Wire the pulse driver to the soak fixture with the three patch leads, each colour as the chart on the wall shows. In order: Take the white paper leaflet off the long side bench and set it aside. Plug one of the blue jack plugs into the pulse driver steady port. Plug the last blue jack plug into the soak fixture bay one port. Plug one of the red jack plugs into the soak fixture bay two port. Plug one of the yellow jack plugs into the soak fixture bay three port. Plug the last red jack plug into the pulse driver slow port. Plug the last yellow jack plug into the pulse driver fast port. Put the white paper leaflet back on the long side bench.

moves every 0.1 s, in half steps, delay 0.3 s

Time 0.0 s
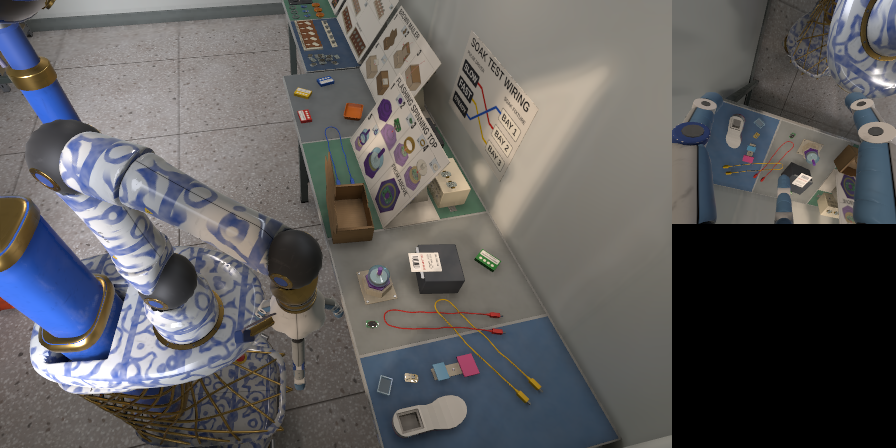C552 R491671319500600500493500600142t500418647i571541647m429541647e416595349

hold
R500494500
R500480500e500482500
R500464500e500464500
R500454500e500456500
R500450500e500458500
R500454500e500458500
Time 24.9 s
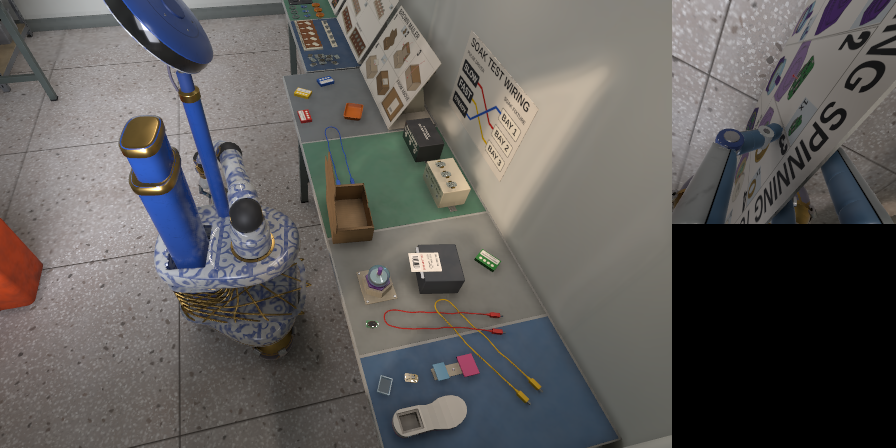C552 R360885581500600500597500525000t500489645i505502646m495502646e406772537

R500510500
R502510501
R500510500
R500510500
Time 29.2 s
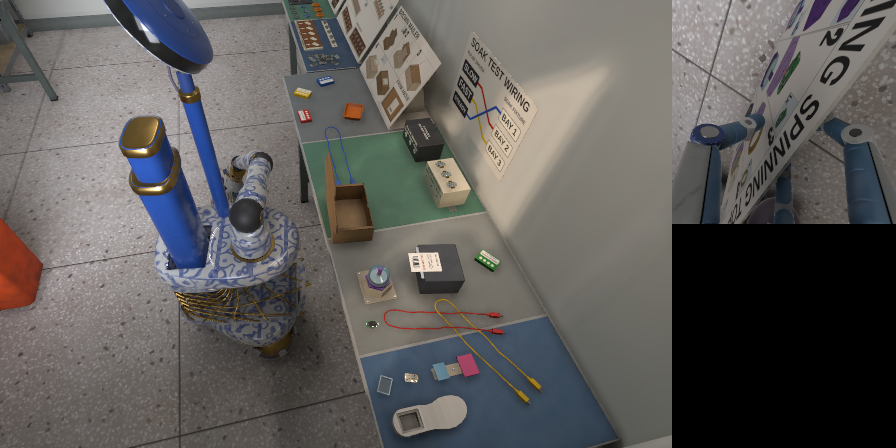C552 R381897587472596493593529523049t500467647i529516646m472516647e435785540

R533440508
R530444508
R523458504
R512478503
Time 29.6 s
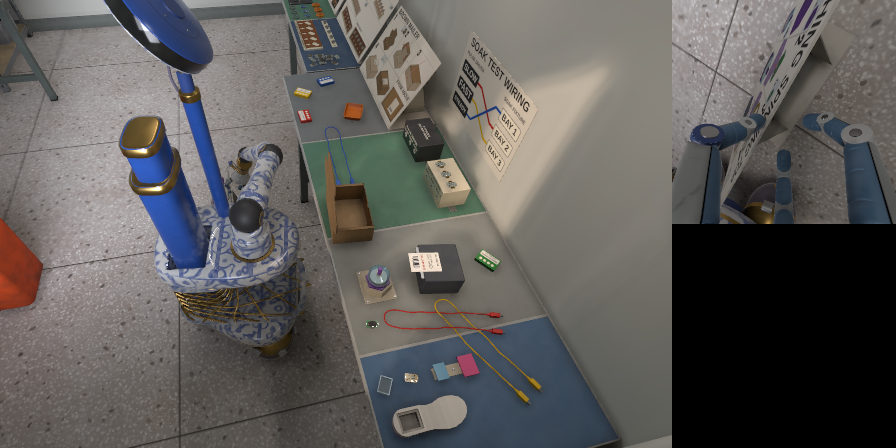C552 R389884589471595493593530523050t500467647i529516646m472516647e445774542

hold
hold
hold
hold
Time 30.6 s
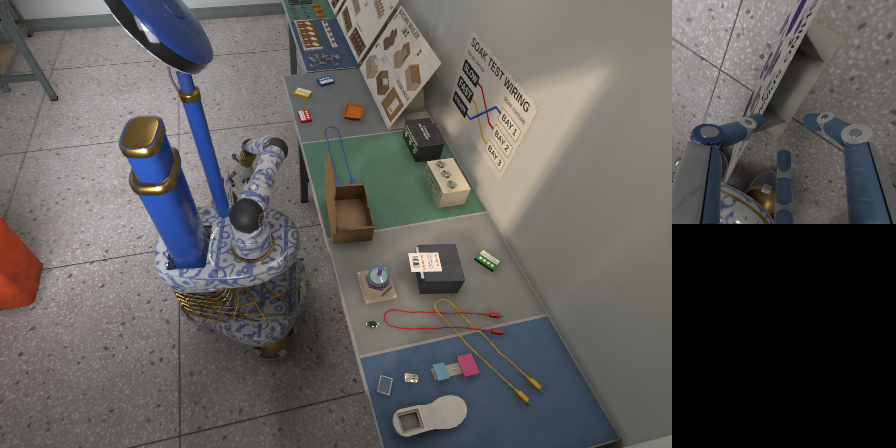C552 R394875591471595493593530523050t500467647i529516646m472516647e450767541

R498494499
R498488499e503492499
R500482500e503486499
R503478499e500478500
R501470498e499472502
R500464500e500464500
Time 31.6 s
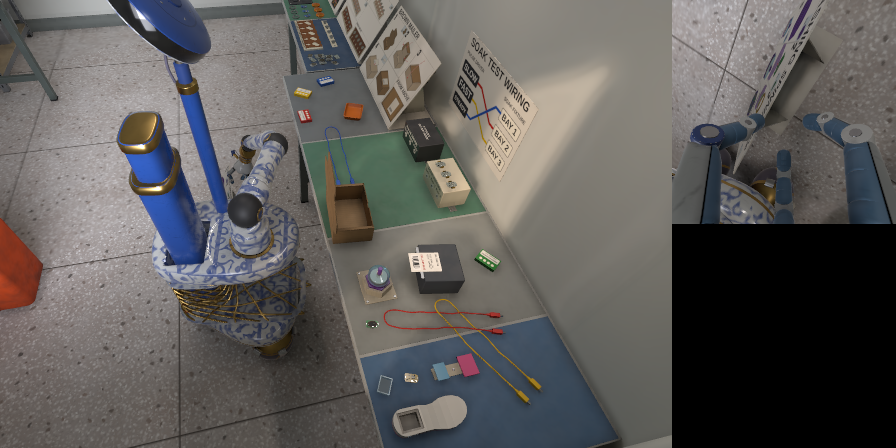C552 R394868591471595493593530523050t500467647i529516646m472516647e450760541

R500452500e500454500
R500454500e500456500
R500454500e500456500
R500454500e497454501
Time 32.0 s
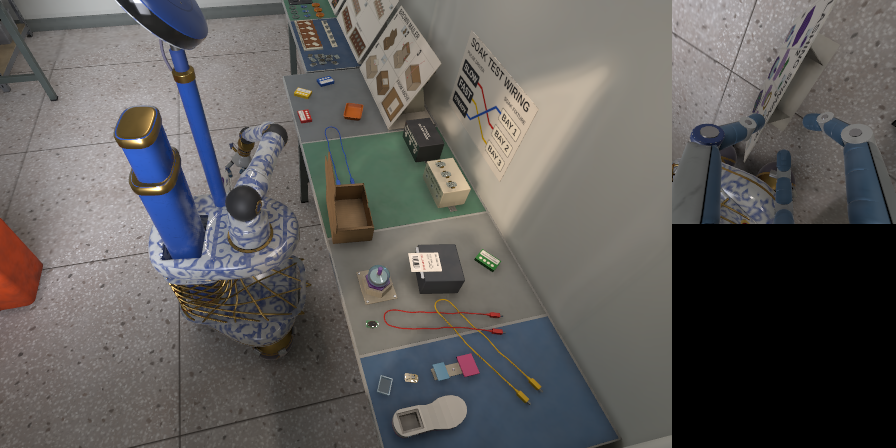C552 R394857591471595493593530523050t500467647i529516646m472516647e451749541

R500456500e497454501
R500456500e500458500
R500454500e503458499
R501458498e500460500
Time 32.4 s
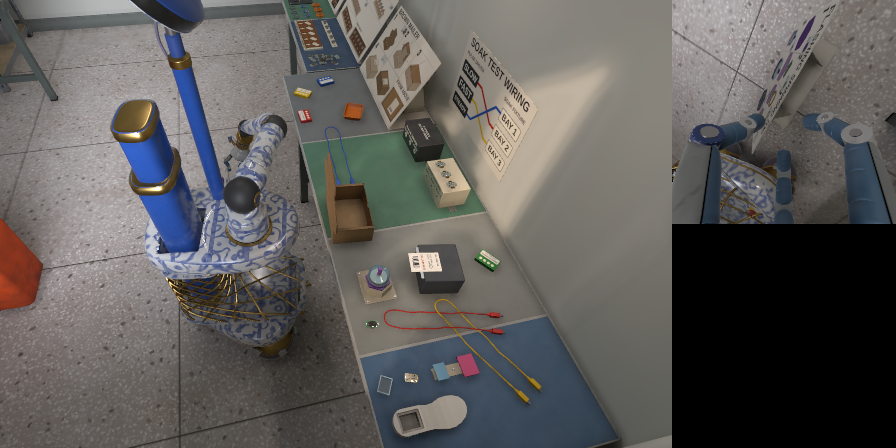C552 R394848591471595493593530523050t500467647i529516646m472516647e451739541

R500458500e497456501
R500454500e500456500
R500452500e500454500
R501452498e500454500
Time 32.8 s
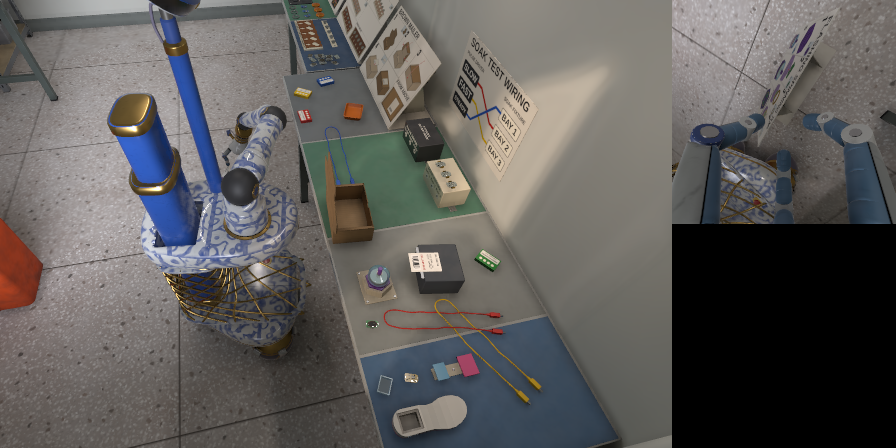C552 R394838591471595493593530523050t500467647i529516646m472516647e451730541

R500456500e497454501
R500456500e497456501
R500452500e500456500
R500452500e500454500
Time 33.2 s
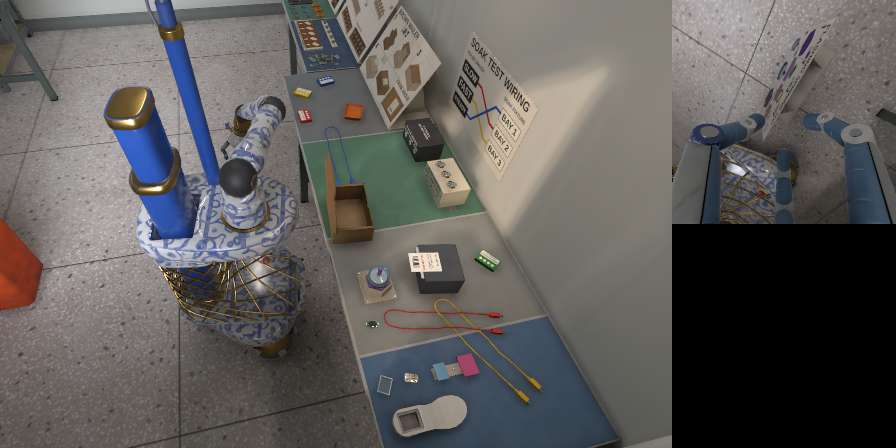C552 R394828591471595493593530523050t500467647i529516646m472516647e451720541

R500454500e500456500
R500452500e500454500
R501452498e500454500
R500454500e497454501
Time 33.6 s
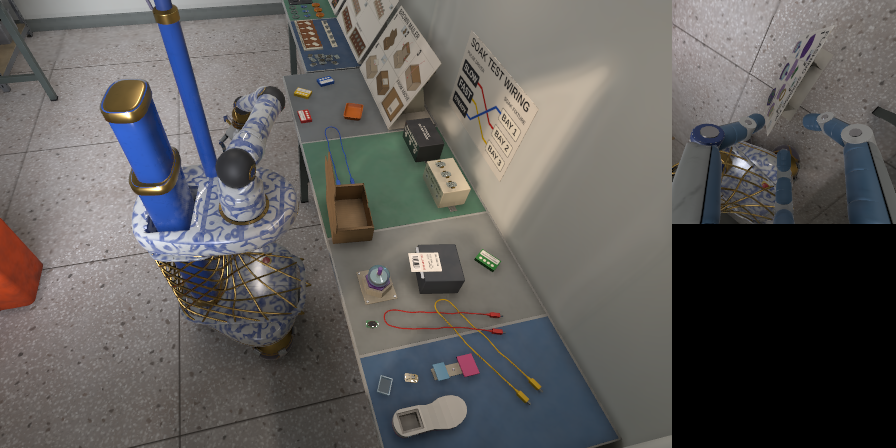C552 R394818591471595493593530523050t500467647i529516646m472516647e451710541

R500456500e500456500
R500460500e500462500
R500460500e500462500
R500454500e500456500
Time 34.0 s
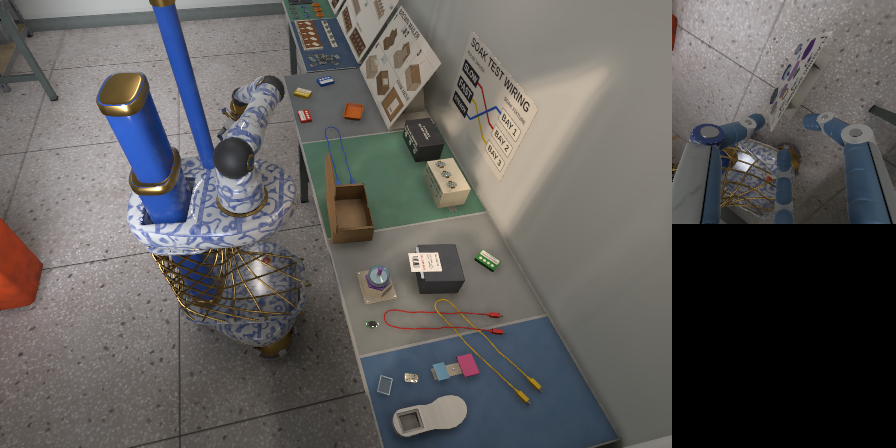C552 R394808591471595493593530523050t500467647i529516646m472516647e451700541

R499454497e500454500
R500454500e497452501
R500452500e500454500
R500452500e500454500
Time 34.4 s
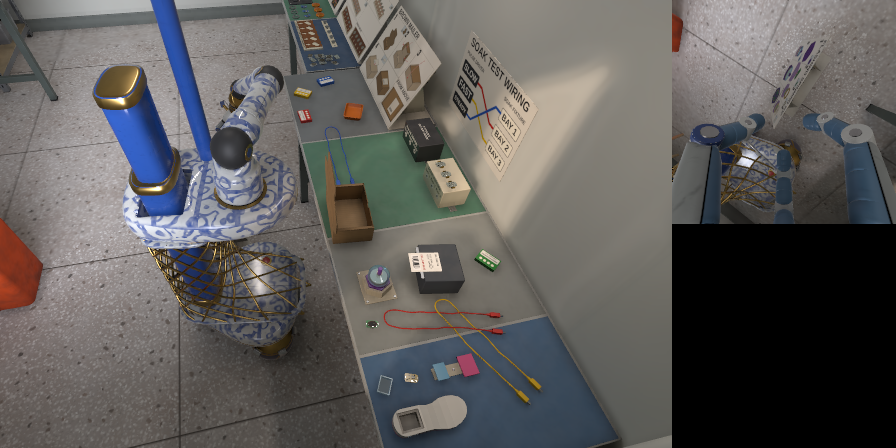C552 R394798591471595493593530523050t500467647i529516646m472516647e451691541

R501456498e500456500
R500456500e497456501
R500458500e500460500
R500462500e498462499
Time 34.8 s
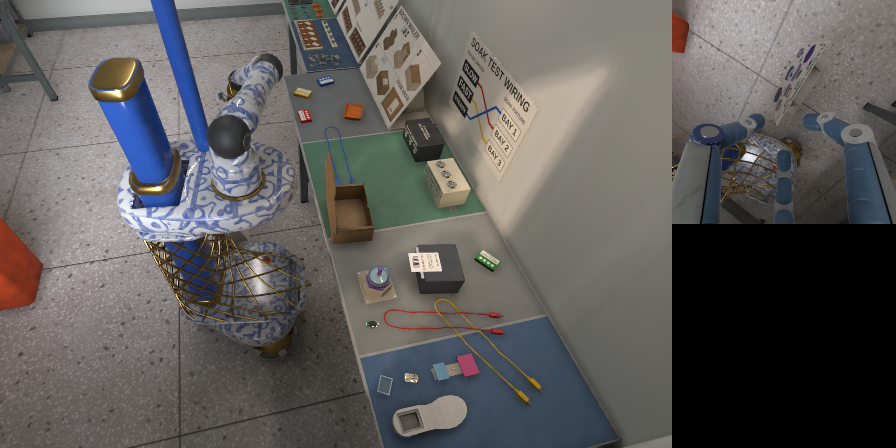C552 R394788591471595493593530523050t500467647i529516646m472516647e451681541

R500470500e497470501
R500476500e497474501
R500482500
R500488500e500488500
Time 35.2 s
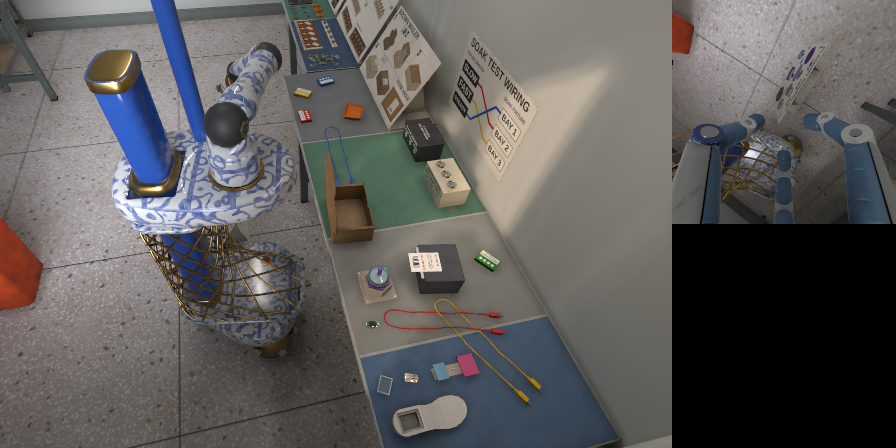C552 R394781591471595493593530523050t500467647i529516646m472516647e451672541

Re503498499
hold
hold
hold
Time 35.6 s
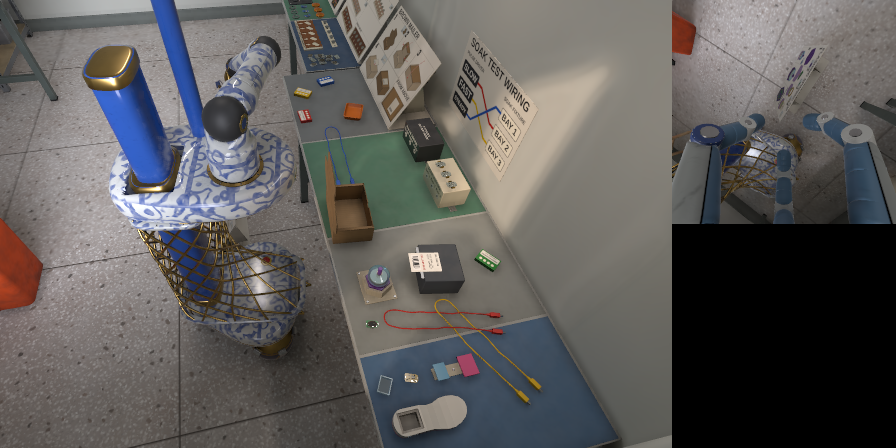C552 R394776591471595493593530523050t500467647i529516646m472516647e450668541

hold
B500499500
B502492500
B505481500
B507469500
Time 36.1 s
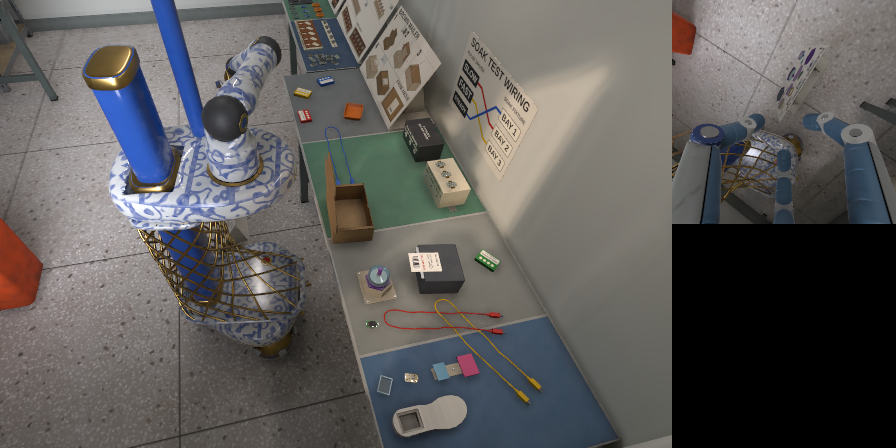C552 R394776591471595493593530523050t500467647i529516646m472516647e451668541

B509458500
B512449500
B514443499
B514440499
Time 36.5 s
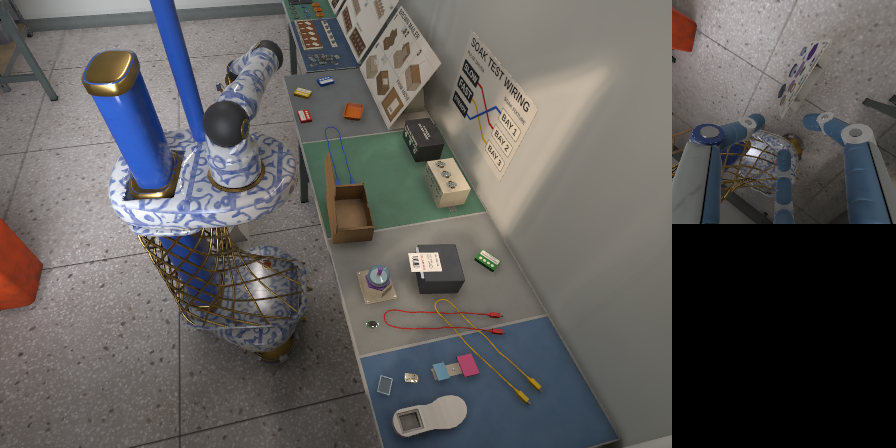C552 R396776583471595493593530523050t500467647i529516646m472516647e453668534

B515438500
B515437500
B514440499
B512446499
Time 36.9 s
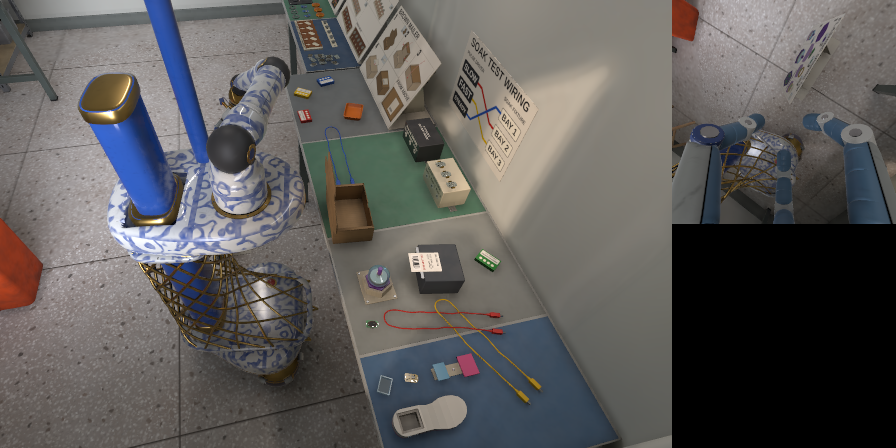C552 R404776560471595493593530523050t500467647i529516646m472516647e460668510

B511455500
B509464500
B506475500
B502487500
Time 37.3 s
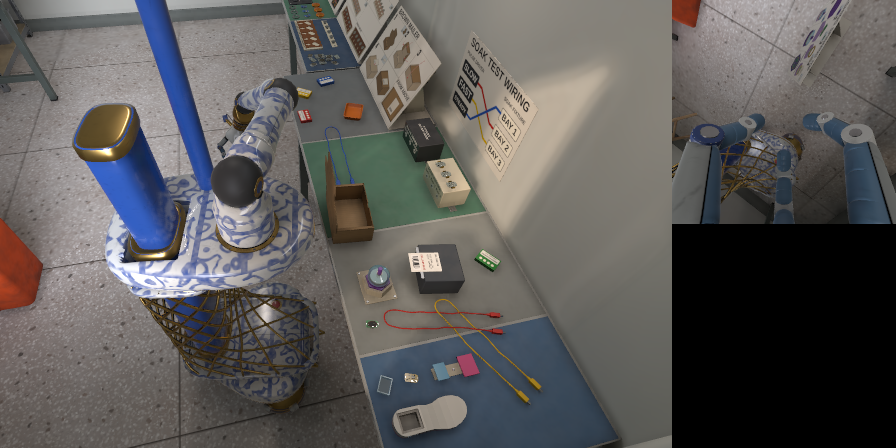C552 R411776535471595493593530523050t500467647i529516646m472516647e468668486

hold
hold
hold
hold
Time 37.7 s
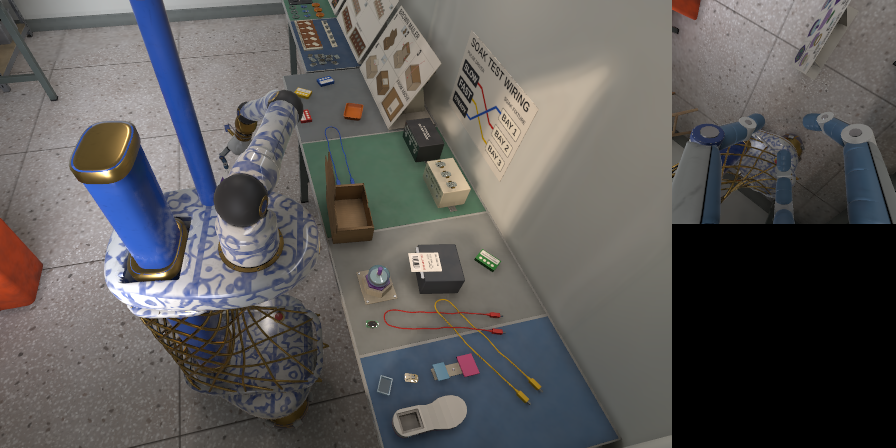C552 R415776524471595493593530523050t500467647i529516646m472516647e471668474

hold
R500474500t500502500i499500500m501500500
R500442500t500508500i494497500m506497500
R501412498t500512500i490494500m510494500
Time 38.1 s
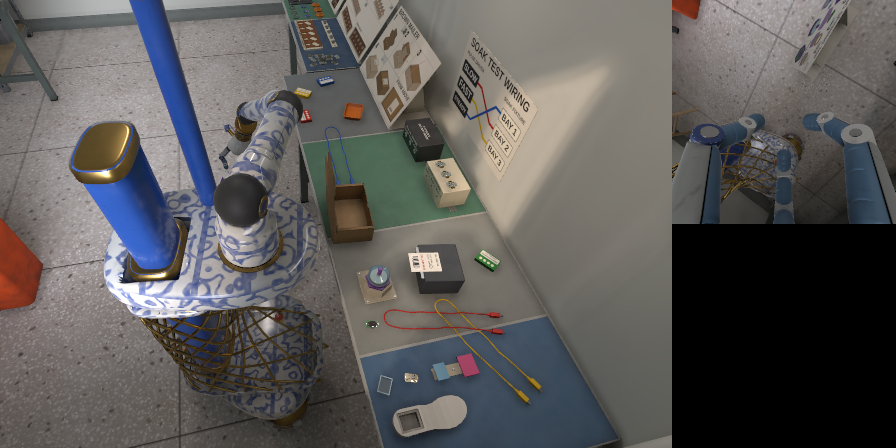C552 R415776524471595493593530523050t500467647i529516646m472516647e471668474

R499394497t500504499i495497499m505497499
R498384499t500514495i483490493m517490493e518424485
R501380498t500503500i497499500m503498500e517428482
R509382496497500498500t500507498i492496497m508496497e516428477
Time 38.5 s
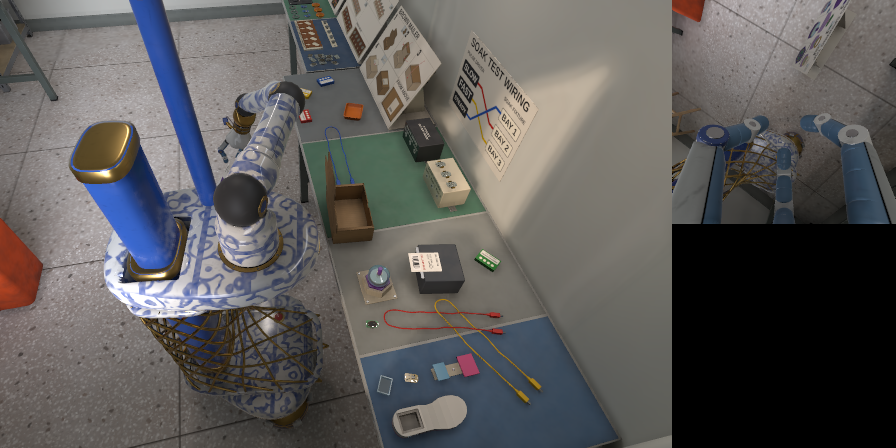C552 R415765524471595493593530523038t500474647i524514647m476514647e473659474

R524388491496502495500t500515493i483490490m517490490e518430473
R556416480492508490500t500497501i503502502m496502502
R586448469487514483500m491505505
R604474466484516479500
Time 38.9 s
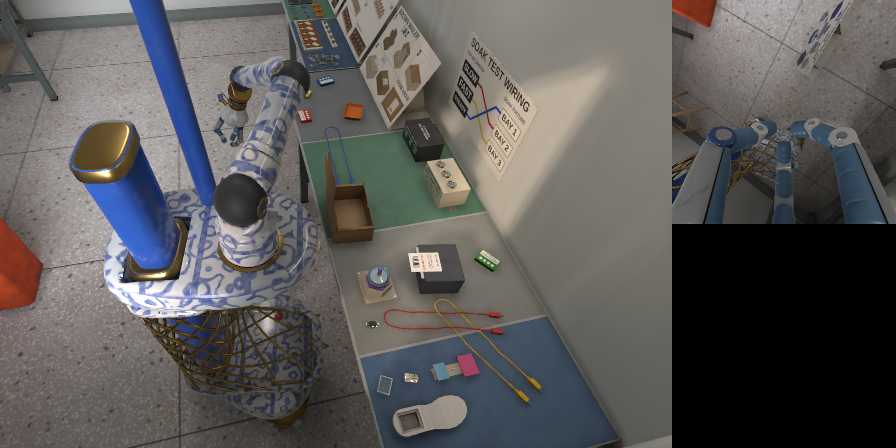C552 R416740524471596494593529522019t500482645i515509644m485508644e477642470

R607492464483516478500
R612500464483516478500i502501501e528482480
R612502464482516480500e530490481
R613502462480516479500e526492483
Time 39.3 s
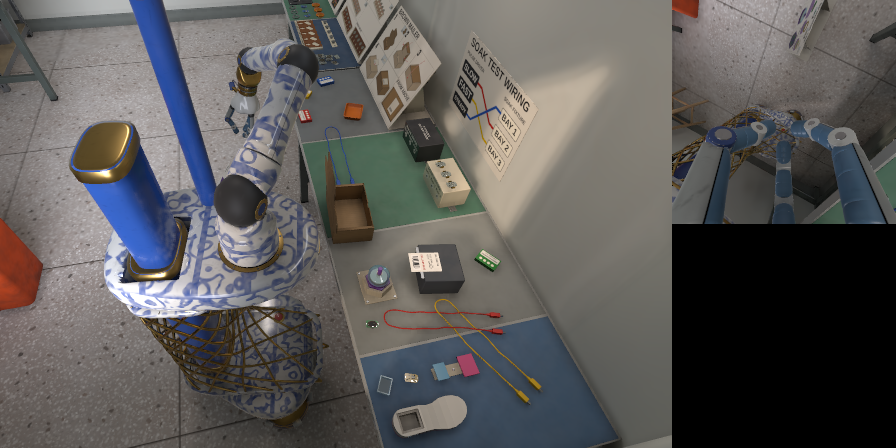C552 R432727518481598489597520512023t500480646i516510646m484509646e483629463

R612502464480516479500
R614502465480514479500
R612502464481514482500
R612502464481514482500
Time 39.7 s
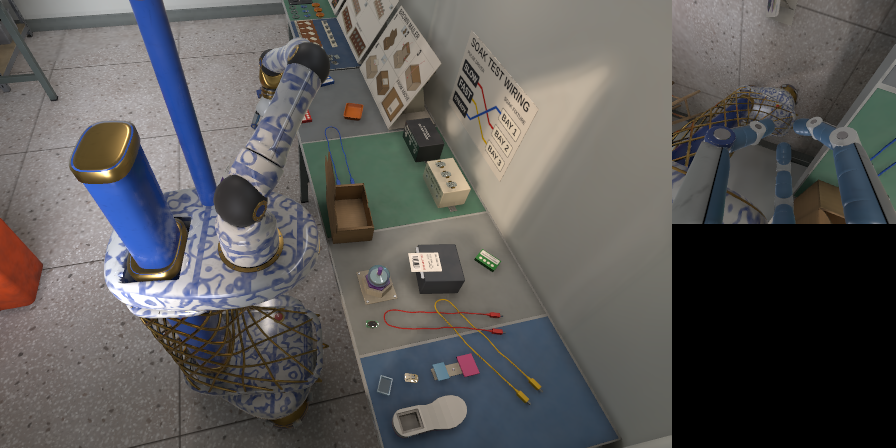C552 R453727511492598480600509500026t500479646i518511647m482510646e489626458

R614504465478514482500e524518495
R614504465478514482500e526526499
R613504467477512484500e523528500
R612504464477512484500e521532503
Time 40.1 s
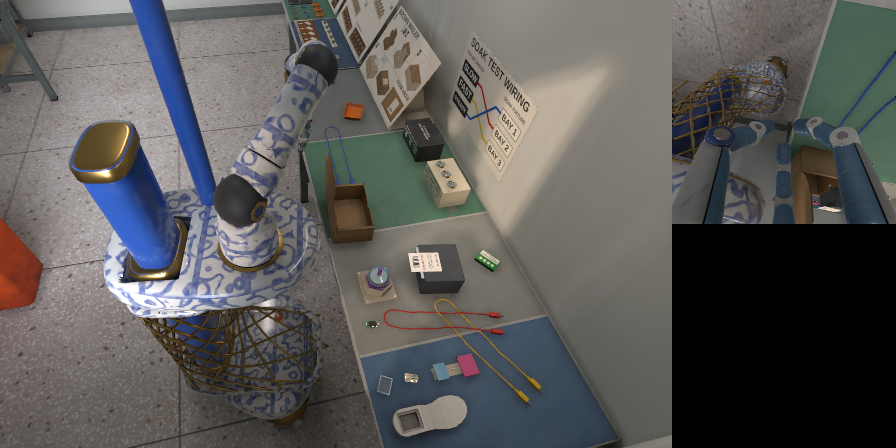C552 R477727503502594467599494488026t500479646i518511647m482510646e493625456

R611508466479512485500e522538506
R598522468479510488500
R578540470483508490500
R550550478490504494500
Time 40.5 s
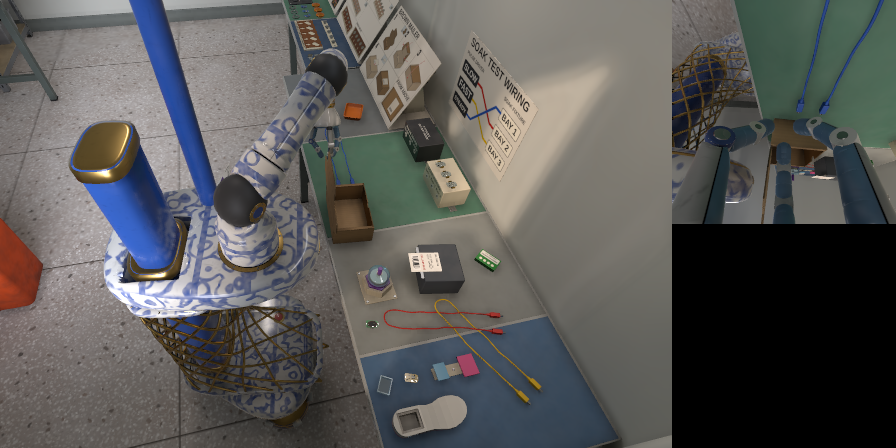C552 R505728494509586450596479480026t500479646i518511647m482510646e499631455

R522548487
R504532493499500497500
hold
hold
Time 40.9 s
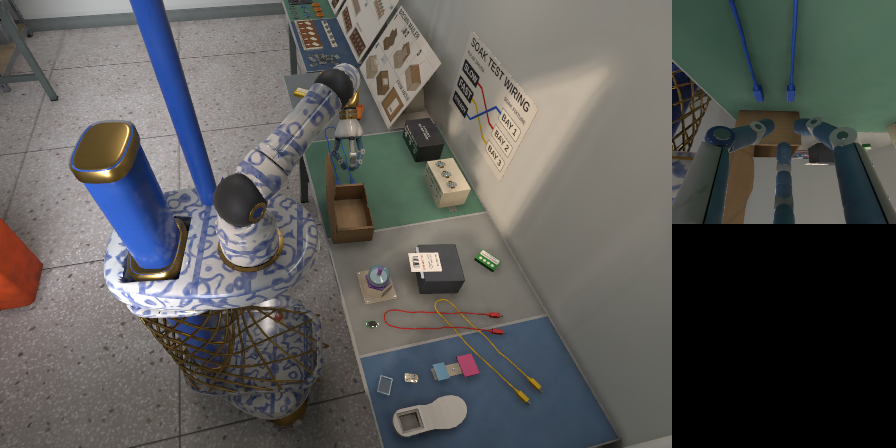C552 R521734487510579440593470477026t500479646i518511647m482510646e503641457

hold
hold
R503520502500498500500
R506542506500496500500
